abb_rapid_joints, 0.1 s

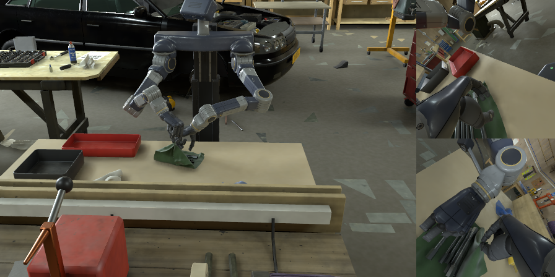R joints 31 55 -52 84 65 -82 -45, 555 -102 938, 18 -5 -98, 27 96 0, 0, tips 15 40 123, 16 54 124, 7 45 63, -11 43 56, -22 42 51. L joints 15 67 -84 70 101 -65 -63, 452 -66 853, -2 -5 -100, 31 95 -5, 29, tips 15 -25 124, 23 -69 125, 6 -69 125, -10 -40 66, -21 -39 60. Torso joints 561. Base. Camera 2239 151 1744, -90 -5 -43, -6 100 -1
T_ROB_R: MoveAbsJ [31.2,55.2,-52.0,83.9,65.0,-82.2,-45.2], vmax, fine, tool0;
T_ROB_R: g_MoveTo 0.0;
T_ROB_R: Set_thumb [15.1,40.3,122.8];
T_ROB_R: Set_index [16.4,54.4,124.2];
T_ROB_R: Set_middle [6.9,45.1,63.0];
T_ROB_R: Set_ring [-10.6,43.2,55.7];
T_ROB_R: Set_little [-22.2,41.7,50.7];
T_ROB_L: MoveAbsJ [15.3,66.8,-84.2,69.9,101.0,-65.4,-62.6], vmax, fine, tool0;
T_ROB_L: g_MoveTo 29.4;
T_ROB_L: Set_thumb [14.7,-25.0,123.9];
T_ROB_L: Set_index [23.4,-69.5,125.3];
T_ROB_L: Set_middle [6.0,-69.2,125.1];
T_ROB_L: Set_ring [-9.7,-40.5,66.3];
T_ROB_L: Set_little [-21.2,-39.0,59.7];
Set_torso [561.2];
Set_base [0.0,0.0,0.0];

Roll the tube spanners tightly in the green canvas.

T_ROB_R: Set_thumb [18.5,64.0,111.9];
T_ROB_R: Set_index [21.3,31.0,112.1];
T_ROB_R: Set_middle [6.8,44.4,63.6];
T_ROB_R: Set_ring [-10.8,43.4,55.4];
T_ROB_R: Set_little [-21.8,41.7,50.7];
T_ROB_L: MoveAbsJ [15.0,66.4,-84.2,69.4,100.8,-65.1,-62.9], vmax, fine, tool0;
T_ROB_L: g_MoveTo 29.8;
T_ROB_L: Set_thumb [14.5,-24.7,124.0];
T_ROB_L: Set_index [23.4,-69.7,125.4];
T_ROB_L: Set_middle [5.9,-69.4,125.2];
T_ROB_L: Set_ring [-9.8,-40.5,66.5];
T_ROB_L: Set_little [-21.2,-39.1,59.6];
Set_base [-0.1,0.0,0.0];
